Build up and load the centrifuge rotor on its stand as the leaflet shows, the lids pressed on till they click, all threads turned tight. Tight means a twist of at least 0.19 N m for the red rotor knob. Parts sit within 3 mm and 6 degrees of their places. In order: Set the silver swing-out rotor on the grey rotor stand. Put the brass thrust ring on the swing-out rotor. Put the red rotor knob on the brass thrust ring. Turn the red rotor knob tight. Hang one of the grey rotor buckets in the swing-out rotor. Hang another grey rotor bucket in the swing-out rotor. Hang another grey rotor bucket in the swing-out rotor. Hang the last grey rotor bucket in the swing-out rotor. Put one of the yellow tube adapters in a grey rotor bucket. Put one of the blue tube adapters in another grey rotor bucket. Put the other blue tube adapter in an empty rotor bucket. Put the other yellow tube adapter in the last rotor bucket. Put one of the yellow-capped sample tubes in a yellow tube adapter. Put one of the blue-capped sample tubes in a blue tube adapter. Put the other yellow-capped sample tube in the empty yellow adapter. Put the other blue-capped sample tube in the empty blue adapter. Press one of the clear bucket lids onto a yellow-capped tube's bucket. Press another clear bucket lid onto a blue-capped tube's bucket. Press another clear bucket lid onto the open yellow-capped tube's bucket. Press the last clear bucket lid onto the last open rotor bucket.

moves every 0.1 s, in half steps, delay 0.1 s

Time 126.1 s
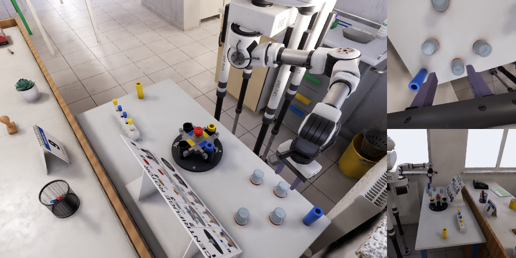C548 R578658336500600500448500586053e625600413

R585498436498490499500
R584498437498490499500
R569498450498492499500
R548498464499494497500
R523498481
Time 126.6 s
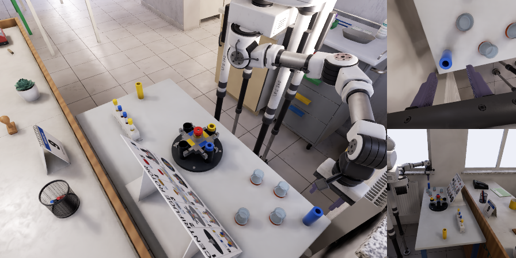C548 R600658321500600500441500580053e622603409

hold
hold
hold
R498518499
R498538499
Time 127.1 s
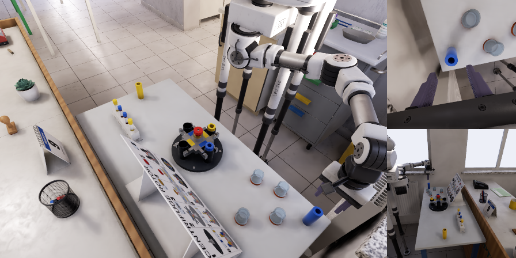C548 R602658320501600500440500580053e621603407

R498552499
R499556497499500502500
R498550499
R500542500
R502532501
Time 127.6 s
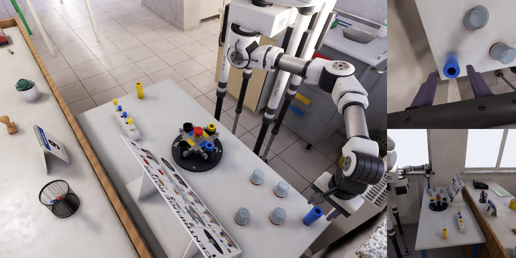C548 R601671319500600500440500580053e622609407

R500522500
R500512500
hold
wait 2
R500498500500500500473
hold
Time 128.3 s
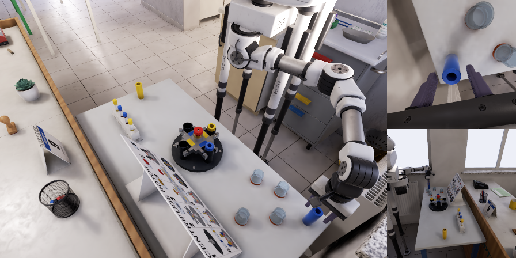C548 R601675319500600500440500580053e622612407

hold
hold
hold
hold
R499486502
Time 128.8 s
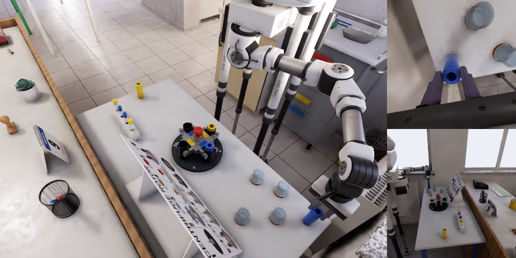C548 R601675319500600500440500580031e622612407

R499460502500500500494
R495430504
R490406511
R482398522
R471400535
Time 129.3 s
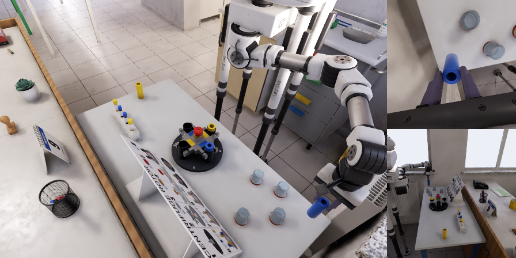C548 R600658321500600500440500580031e622605408

R458414551
R447432565
R438452574502500501500
R434472581
R430486583
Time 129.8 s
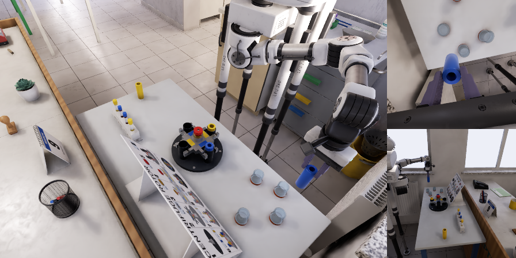C548 R586639337500600499440501580031e625592417

R429496585
R428500587502500501500
R428502587
R427502586e505496512
R427502586e508520497
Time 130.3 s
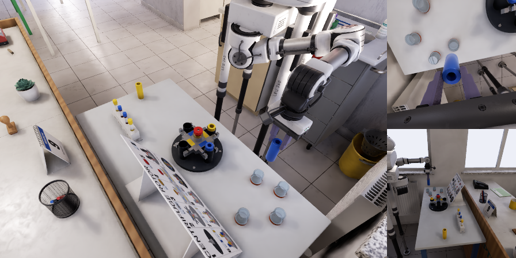C548 R567638360501600500440501580031e628587425

R428502587e504518493
R429500585
R428500584
R427502586e486510470
R427502586e481514459
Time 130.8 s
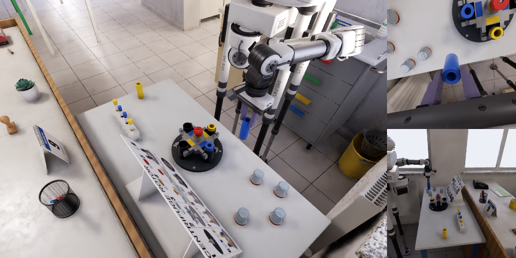C548 R547638384501600500440501580031e627587425

R426500583e469494459
R422500581e457496444
R418500577e443496432
R411500564e423500418
R403500549e402508407
